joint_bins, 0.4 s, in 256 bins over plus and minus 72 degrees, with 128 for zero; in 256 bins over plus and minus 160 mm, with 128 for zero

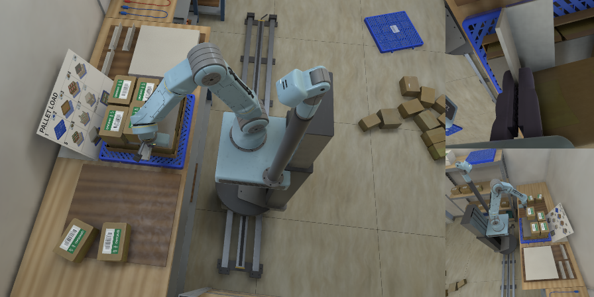R joints -21 19 2 123 -17 39 108, 447 148 233, 10 -2 -100, 100 0 10, 2. Torso joints 592. Base. Camera 109 619 1391, 4 -39 -92, -99 -12 0

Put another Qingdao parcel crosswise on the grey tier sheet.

134 126 128 127 129 131 120 0 128 128 128 128
